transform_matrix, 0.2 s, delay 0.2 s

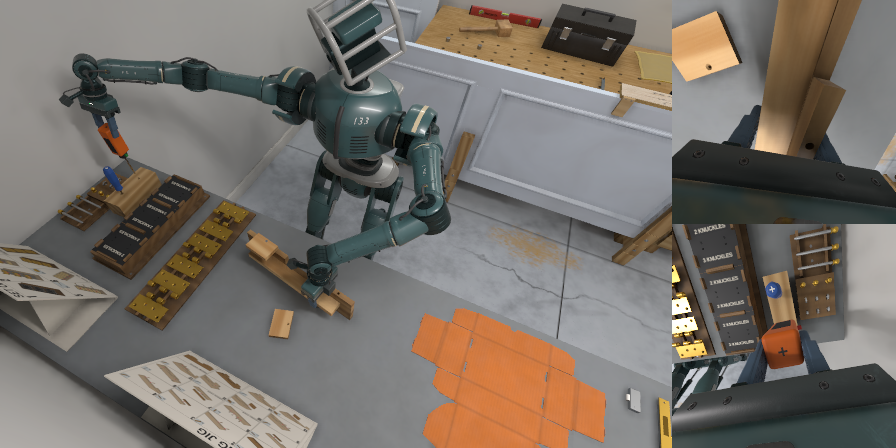R 417 -710 287, 20 1 -98, 8 -100 0, 42. L 512 135 62, 0 0 -100, -99 17 0, 58. Base. Camera 929 385 1067, -54 -26 -80, -46 89 2
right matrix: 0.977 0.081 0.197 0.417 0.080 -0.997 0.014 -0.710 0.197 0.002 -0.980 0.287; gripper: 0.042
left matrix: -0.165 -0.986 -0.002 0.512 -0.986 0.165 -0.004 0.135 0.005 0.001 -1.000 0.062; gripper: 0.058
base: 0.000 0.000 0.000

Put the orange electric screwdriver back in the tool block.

right matrix: 0.977 0.081 0.197 0.419 0.080 -0.997 0.014 -0.702 0.198 0.002 -0.980 0.274; gripper: 0.032
left matrix: -0.165 -0.986 -0.001 0.512 -0.986 0.165 -0.003 0.135 0.003 0.000 -1.000 0.062; gripper: 0.018
